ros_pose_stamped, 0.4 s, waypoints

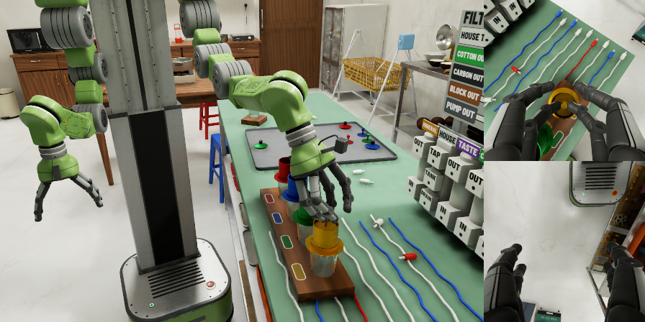R 358 -287 94, 0 0 -100, 0 100 0, 126, tips 18 -74 147, 18 74 147, -18 74 147, -18 -74 147. L 797 223 182, 47 18 -86, 36 -93 0, 30, tips 19 23 147, 18 -23 146, -18 -12 148, -18 12 148. Base. Camera 1279 -163 579, -84 34 -42, 39 92 -4
right_pose: {position: {x: 0.3581, y: -0.2870, z: 0.0936}, orientation: {x: 0.000, y: -1.000, z: 0.000, w: 0.001}}
right_gripper: {position: 0.1261}
right_thumb: {thumb_x: 0.0184, thumb_y: -0.0738, thumb_z: 0.1467}
right_index: {index_x: 0.0184, index_y: 0.0736, index_z: 0.1467}
right_middle: {middle_x: -0.0184, middle_y: 0.0736, middle_z: 0.1467}
right_ring: {ring_x: -0.0184, ring_y: -0.0736, ring_z: 0.1467}
left_pose: {position: {x: 0.7969, y: 0.2234, z: 0.1820}, orientation: {x: -0.949, y: -0.177, z: -0.255, w: 0.048}}
left_gripper: {position: 0.0303}
left_thumb: {thumb_x: 0.0187, thumb_y: 0.0234, thumb_z: 0.1468}
left_index: {index_x: 0.0184, index_y: -0.0228, index_z: 0.1464}
left_middle: {middle_x: -0.0184, middle_y: -0.0117, middle_z: 0.1482}
left_ring: {ring_x: -0.0184, ring_y: 0.0117, ring_z: 0.1477}
base: {forward: 0.0000, left: 0.0000, turn_left: 0.000}

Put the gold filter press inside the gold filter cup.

right_pose: {position: {x: 0.3577, y: -0.2866, z: 0.0935}, orientation: {x: 0.000, y: -1.000, z: 0.000, w: 0.000}}
left_pose: {position: {x: 0.7968, y: 0.2232, z: 0.1709}, orientation: {x: -0.949, y: -0.177, z: -0.256, w: 0.048}}
left_gripper: {position: 0.0304}
left_index: {index_x: 0.0184, index_y: -0.0228, index_z: 0.1465}
left_middle: {middle_x: -0.0184, middle_y: 0.0059, middle_z: 0.1404}
left_ring: {ring_x: -0.0184, ring_y: -0.0050, ring_z: 0.1401}
base: {forward: 0.0004, left: -0.0001, turn_left: 0.000}
